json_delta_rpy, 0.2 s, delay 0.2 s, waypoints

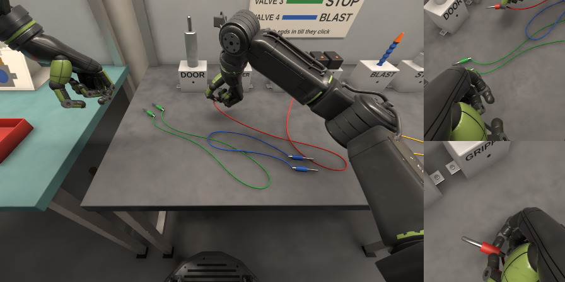R 550 0 60, 1 63 -78, 42 -71 -57, 1, tips 18 36 105, 18 58 107, 6 45 62, -11 42 56, -22 42 51. L 397 254 155, -46 -10 -88, -76 55 34, 12, tips 17 -27 106, 18 -66 108, 6 -43 74, -10 -40 66, -22 -39 60. Base. Head 0 49. Camera 101 2 391, 65 0 -76, 0 -100 0

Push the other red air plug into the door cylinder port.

{"right": {"position": {"x": 20.0, "y": 50.0, "z": 0.0}, "rotation": {"roll": 10.0, "pitch": 6.0, "yaw": -13.5}, "grip": 0.00, "thumb": {"thumb_x": 2.6, "thumb_y": 17.8, "thumb_z": -10.8}, "index": {"index_x": 3.8, "index_y": -16.3, "index_z": -10.3}, "middle": {"middle_x": 0.0, "middle_y": -0.8, "middle_z": 0.6}, "ring": {"ring_x": 0.7, "ring_y": -0.5, "ring_z": 0.5}, "little": {"little_x": 0.7, "little_y": -0.6, "little_z": 0.1}}, "left": {"position": {"x": 0.2, "y": -0.7, "z": 0.9}, "rotation": {"roll": -0.1, "pitch": -0.1, "yaw": 0.0}, "thumb": {"thumb_x": 0.1, "thumb_y": 0.5, "thumb_z": 0.5}, "index": {"index_x": 0.0, "index_y": -0.1, "index_z": 0.1}, "middle": {"middle_x": 0.0, "middle_y": 0.0, "middle_z": 0.1}, "ring": {"ring_x": 0.1, "ring_y": 0.4, "ring_z": 0.3}, "little": {"little_x": 0.2, "little_y": 0.4, "little_z": -0.3}}, "base": {"forward": 0.5, "left": 0.1, "turn_left": 0.0}, "head": {"pan": -0.1, "tilt": -0.1}}
